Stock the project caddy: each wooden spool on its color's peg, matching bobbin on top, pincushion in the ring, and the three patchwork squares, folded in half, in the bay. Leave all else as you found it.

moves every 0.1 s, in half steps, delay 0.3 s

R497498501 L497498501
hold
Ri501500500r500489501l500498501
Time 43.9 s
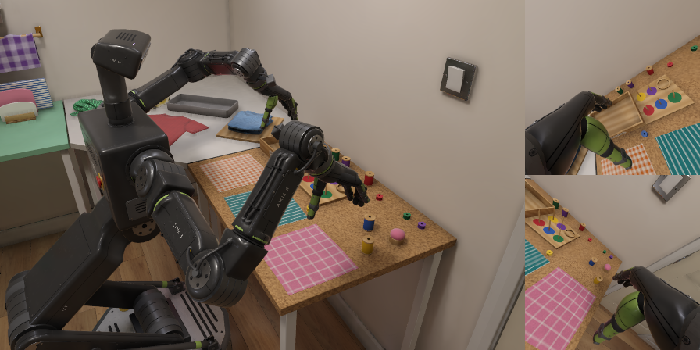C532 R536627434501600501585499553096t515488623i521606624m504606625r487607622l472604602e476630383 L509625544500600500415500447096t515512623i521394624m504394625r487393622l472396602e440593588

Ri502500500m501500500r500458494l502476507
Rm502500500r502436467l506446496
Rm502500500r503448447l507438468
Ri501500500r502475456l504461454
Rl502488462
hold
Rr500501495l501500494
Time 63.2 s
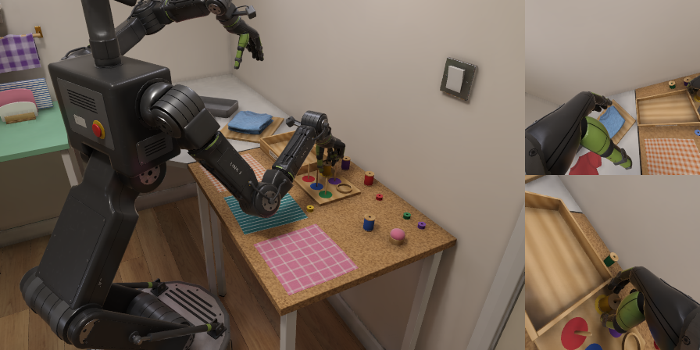C532 R550667548503600499563499578044t514517624i524576625m506576625r490540565l478540558e494650473 L486587578500600500438500422096t515512623i521394624m504394625r487393622l472396602e405556596

hold
R498490499
R498482499
R498470499
R497460501
R497454501
R498454499
R498458499
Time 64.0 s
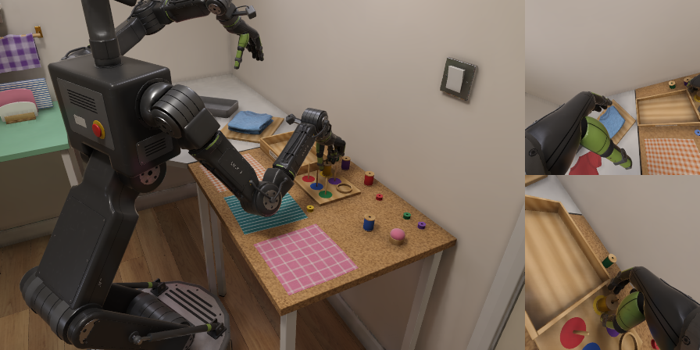C532 R550662548503600499563499578044t514517624i524576625m506576625r490540566l478540559e496648474 L486587578500600500438500422096t515512623i521394624m504394625r487393622l472396602e405556596

R498468499
R497480501
hold
hold
hold
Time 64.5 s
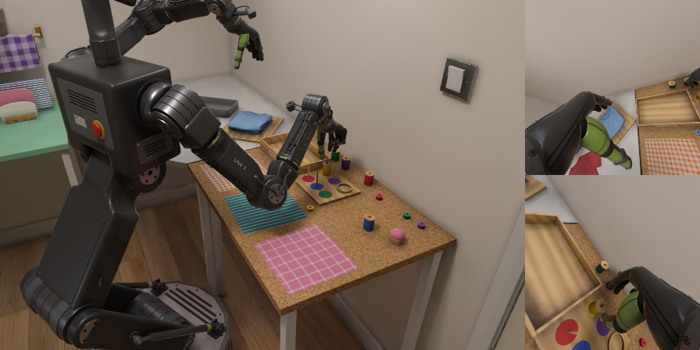C532 R550653548503600499563499578044t514517624i524576625m506576625r490540566l478540559e500646476 L486587578500600500438500422096t515512623i521394624m504394625r487393622l472396602e405556596

hold
R502496486
R508494468
R512492448501500503500
R517492433
R522492422501500503500
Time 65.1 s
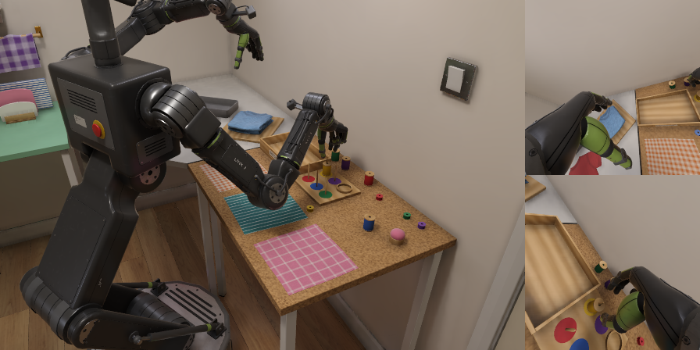C532 R551652545503600499563499578044t514517624i524576625m506576625r490540566l478540559e500646474 L486587578500600500438500422096t515512623i521394624m504394625r487393622l472396602e405556596

R525490415
R526490413499500502500
R525492410501500503500
R525496410
R525504410e490498454
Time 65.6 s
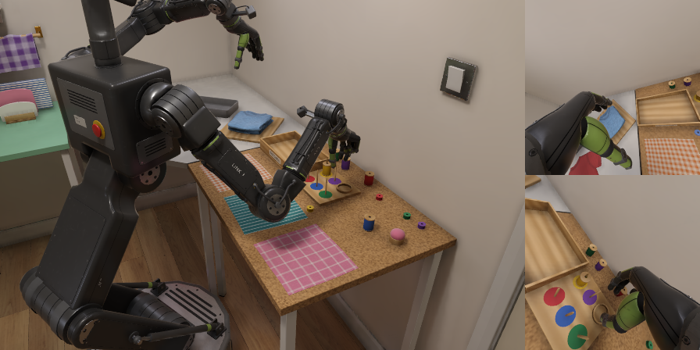C532 R558650524501600500563500578044t514517624i524576625m506576625r490540566l478540559e501645460 L486587578500600500438500422096t515512623i521394624m504394625r487393622l472396602e405556596

R524510412
R522514411
R522516411
R521518413
R520514421
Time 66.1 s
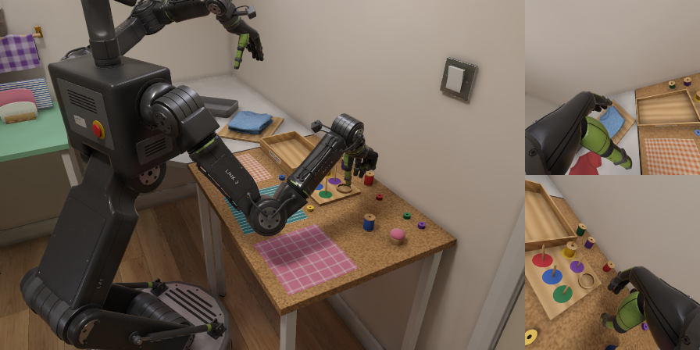C532 R565653499500600501563499578044t514517624i524576625m506576625r490540566l478540559e498644446 L486587578500600500438500422096t515512623i521394624m504394625r487393622l472396602e405556596

R517512431
R512508448
R507504464
R502500481
R499500493
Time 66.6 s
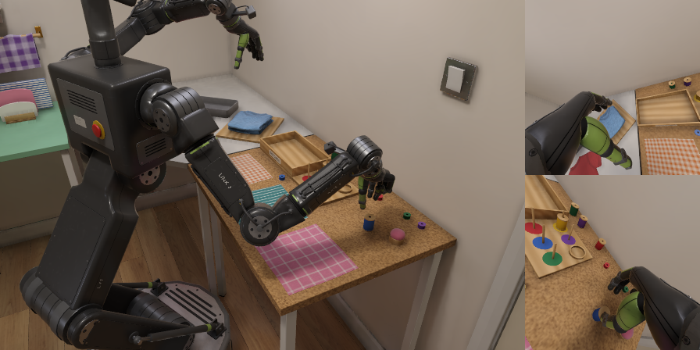C532 R571657480500600501563500578044t514517624i524576625m506576625r490540566l478540559e495643438 L486587578500600500438500422096t515512623i521394624m504394625r487393622l472396602e405556596

hold
hold
R497496501
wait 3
R498502499
R497510501
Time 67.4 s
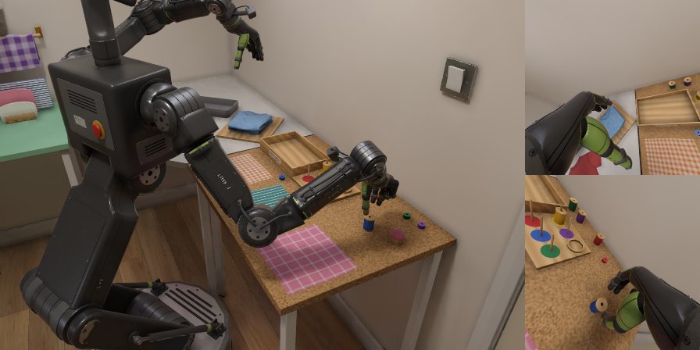C532 R571658477500600500563500578044t514517624i524576625m506576625r490540566l478540559e494642437 L486587578500600500438500422096t515512623i521394624m504394625r487393622l472396602e405556596

R497518501
R497520501
R496524500
R496526500
R497526501
R497522501500500500500
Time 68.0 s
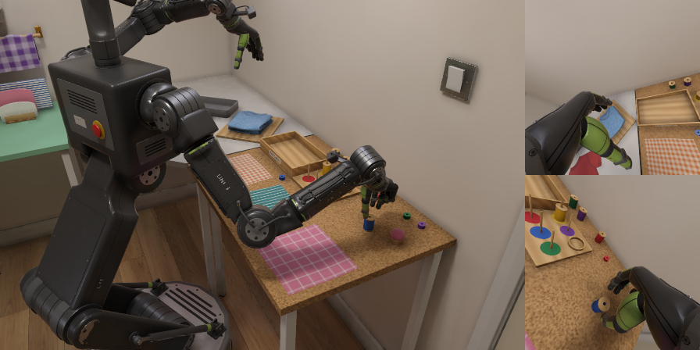C532 R571662477500600500563500578044t514517624i524576625m506576625r490540566l478540559e493644437 L486587578500600500438500422096t515512623i521394624m504394625r487393622l472396602e405556596

R498518499
R496512498
R496506500
hold
R498496499
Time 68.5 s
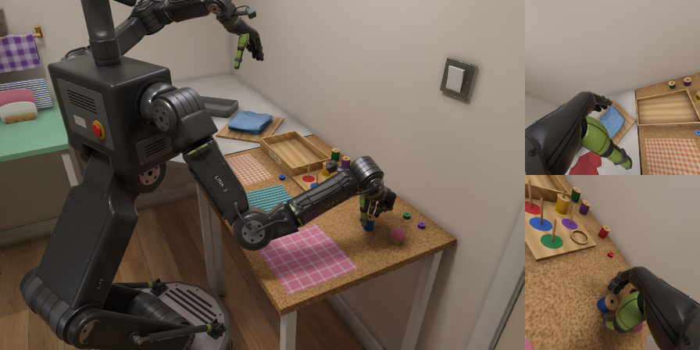C532 R571669477500600500563500578044t514517624i524576625m506576625r490540566l478540559e491646438 L486587578500600500438500422096t515512623i521394624m504394625r487393622l472396602e405556596

hold
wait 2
R497496501t501505500i500495500m500495500
hold
Ri500495500m500495500
Rt500504500i500495500m500495500
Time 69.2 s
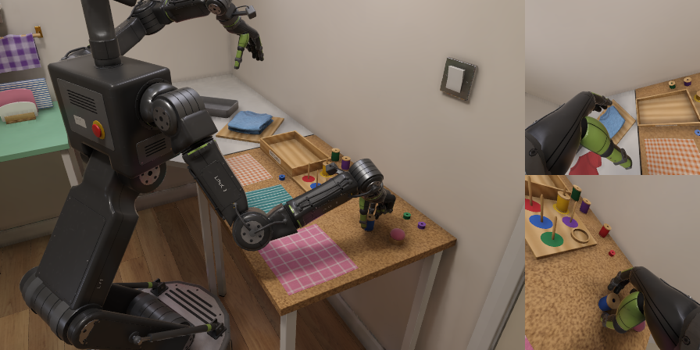C532 R571669477500600500563500578043t515517624i524575625m506575625r490540566l478540559e490646438 L486587578500600500438500422096t515512623i521394624m504394625r487393622l472396602e405556596

Rt500504500i500495500m500495500
Ri500495500m500495500
Rt500504500i500494500m500495500
Rt500504500i500495500m500495500
Rt500499500i500494500m501500500
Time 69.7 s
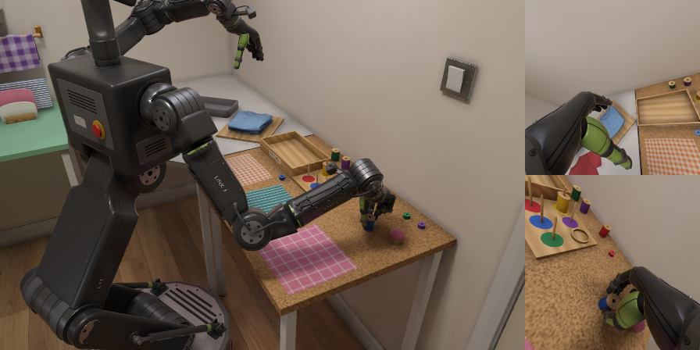C532 R571669478500600500563500578027t515524624i524567626m506567625r490540566l478540559e490646438 L486587578500600500438500422096t515512623i521394624m504394625r487393622l472396602e405556596

Rt500502499i500499499m500499499
Rt500507499i499498499m500497499r500500499
Rt501513497i499497498m499495498r500500497l501500498
R497494501t501513497i499496499m500494498
R497482501i499495499r500500497l501501497
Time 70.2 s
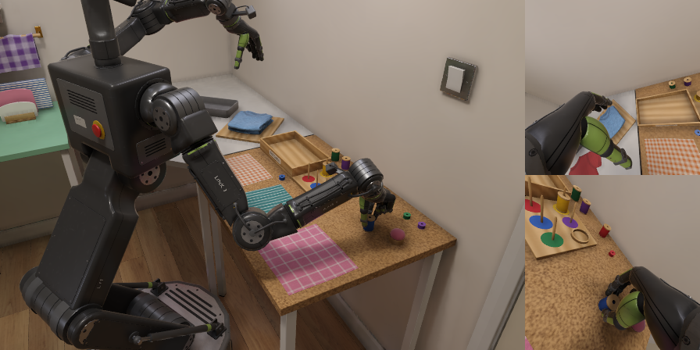C532 R571669478500600500563500578024t515525624i524562625m506565625r490540566l478540559e490646438 L486587578500600500438500422096t515512623i521394624m504394625r487393622l472396602e405556596

R497466501m500493498r500500497
R496450505i499494499l501500498e518490504
R490440513r500500497l500500498e519488506
R480438530e518490508
R467444549r500501497l500500498
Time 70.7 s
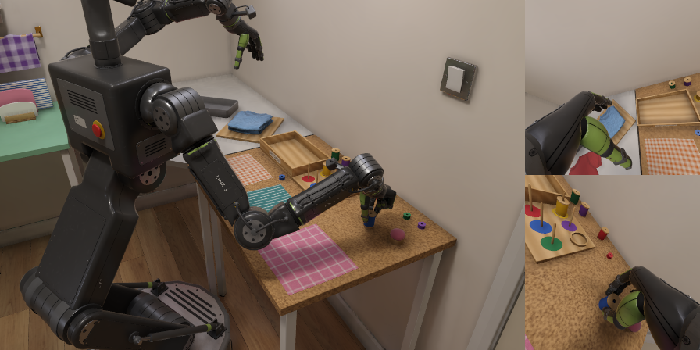C532 R571663478500600500563500578022t516527624i524562626m506565626r490540561l479540556e492645438 L486587578500600500438500422096t515512623i521394624m504394625r487393622l472396602e405556596

R459454563
R453460571r500501498l500501498
R451466575
R451472575
R451482577t500511497r499501499l500501498
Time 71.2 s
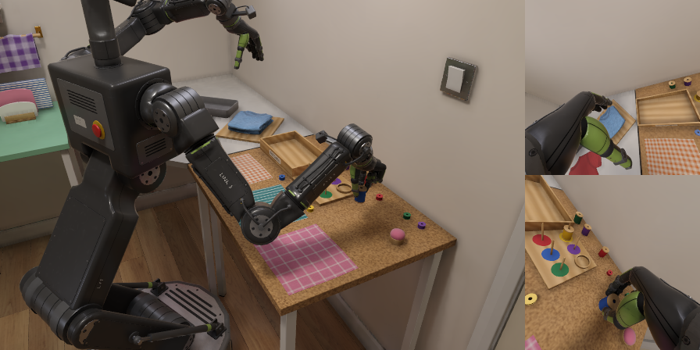C532 R562650492500600500563500578022t516527624i524562626m506564626r490541558l479541553e496644441 L486587578500600500438500422096t515512623i521394624m504394625r487393622l472396602e405556596

R452490579500500500500
R451496581e501512547
R452500579r500502499e500514550
R455502572
R460502561
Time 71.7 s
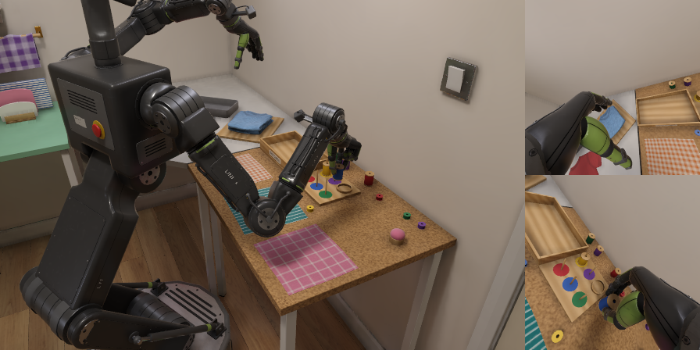C532 R550646513500600500563500578022t515526624i523562626m506564626r490542556l478542551e497646451 L486587578500600500438500422096t515512623i521394624m504394625r487393622l472396602e405556596

R471504546
R479506532
R488504517
hold
hold
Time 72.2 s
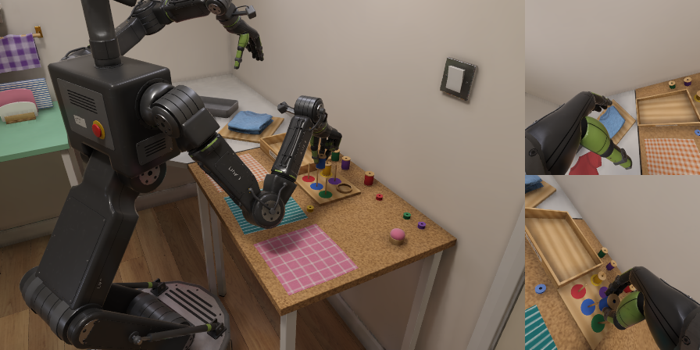C532 R541648528500600500563500578022t515526624i523562626m506564626r490543556l478542550e497648460 L486587578500600500438500422096t515512623i521394624m504394625r487393622l472396602e405556596

hold
hold
R496500498501500498500
R493502497504500495500
R492502499504500495500
hold
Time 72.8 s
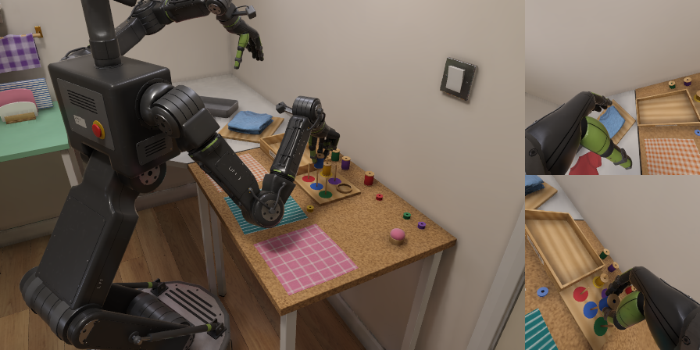C532 R540649529500600500563500578022t515526624i523562626m506564626r490543556l478542550e496649460 L486587578500600500438500422096t515512623i521394624m504394625r487393622l472396602e405556596

R498500499
R498506499
R498508499
R497508501
R497508501
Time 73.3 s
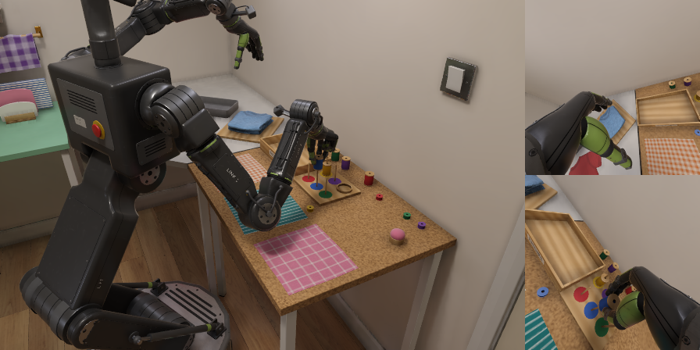C532 R540650529502600502563497578022t515526624i523562626m506564626r490543556l478542550e494650459 L486587578500600500438500422096t515512623i521394624m504394625r487393622l472396602e405556596

R496508498
R496508498
R498508499
R498508499
R498508499
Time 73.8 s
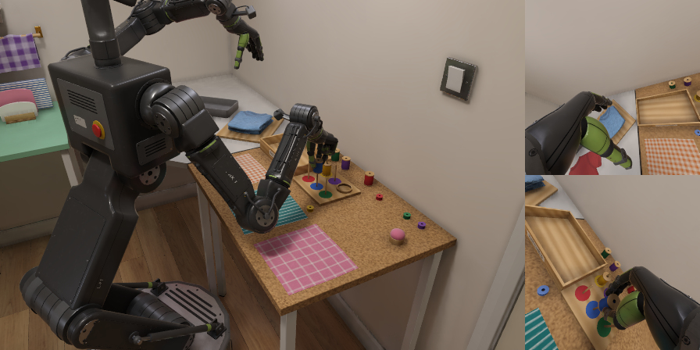C532 R540653529502600502563497578022t515526624i523562626m506564626r490543556l478542550e492651458 L486587578500600500438500422096t515512623i521394624m504394625r487393622l472396602e405556596

R498508499
R497508501
R496508500
R496508498t500510498m500493497
R498508499
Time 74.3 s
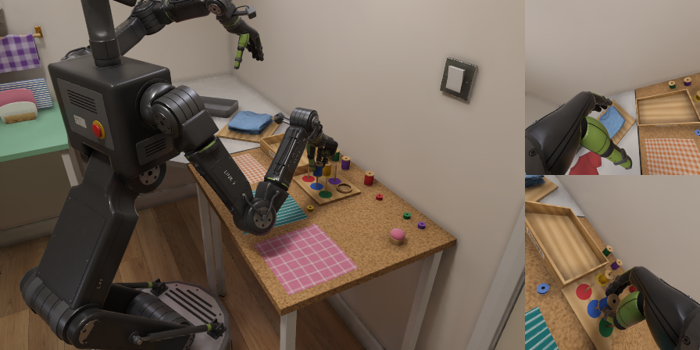C532 R540656529502600502563497578022t515526624i523562626m506564626r490543556l478542550e491652457 L486587578500600500438500422096t515512623i521394624m504394625r487393622l472396602e405556596

R498508499
R497508501
R497508501
R496508498
R496508498
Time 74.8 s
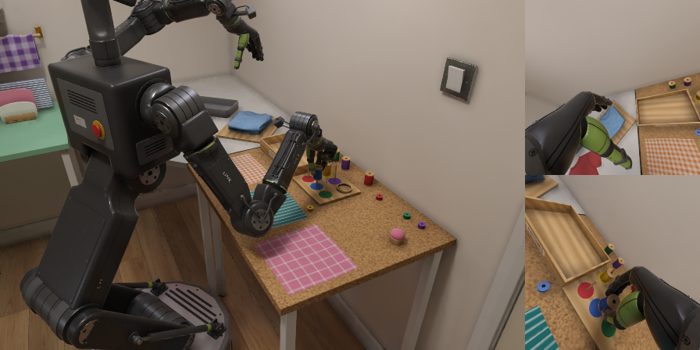C532 R540659529502600502563497578022t515526624i523561626m507564625r490543556l478542550e489652456 L486587578500600500438500422096t515512623i521394624m504394625r487393622l472396602e405556596

R498508499
R497508501
R497508501
R498508499
R498508499
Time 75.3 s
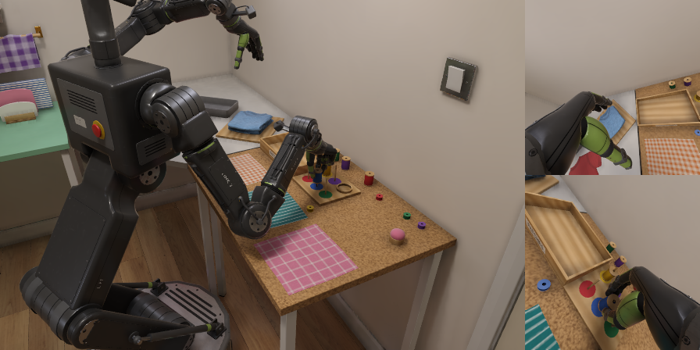C532 R540662529502600502563497578022t515526624i523561626m507564625r490543556l478542550e488653455 L486587578500600500438500422096t515512623i521394624m504394625r487393622l472396602e405556596

R498508499
R496508498
R496508498
R497508501
R497508501
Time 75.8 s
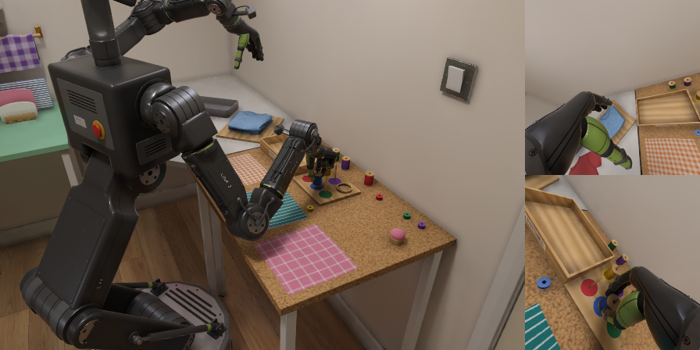C532 R540665529502600502563497578022t515526624i523561626m507564625r490543556l478542550e487654454 L486587578500600500438500422096t515512623i521394624m504394625r487393622l472396602e405556596

R498506499
hold
R498498499
hold
hold
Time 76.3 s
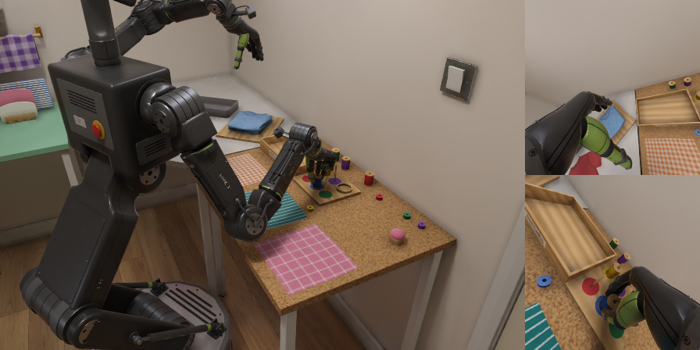C532 R540666529502600502563497578022t515526624i523561626m507564625r490543556l478542550e486654454 L485587578500600500438500422096t515512623i521394624m504394625r487393622l472396602e405556596

hold
Rt501512498i500496499
hold
Rt501510498i500497499m499494498
R496498498t500505499i499498499m500497499
Rt500499500i499500500m500501500
Rt500497500i499503500m500502500
Rt500495500i500505500m500504500
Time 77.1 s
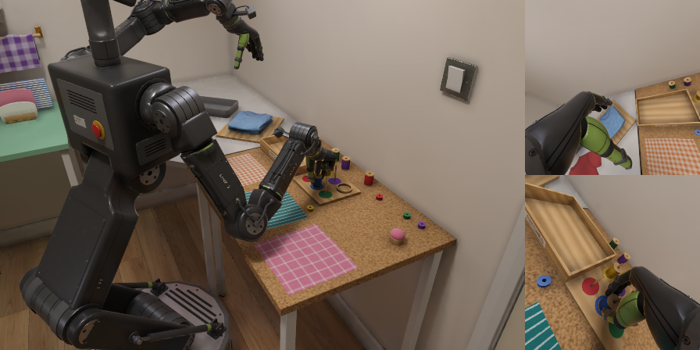C532 R540666529502600502563497578022t515526624i524561626m506564625r490543556l478542550e486654454 L486587578500600500438500422096t515512623i521394624m504394625r487393622l472396602e405556596

R497498501t500489500i500516500m500512500r500499502l500499501
Rt500493500i500513500m500510500r500498506l501498505
Rt500497500r500498504l500498504
Rr500497504l501498506
Rr500498504l500500503
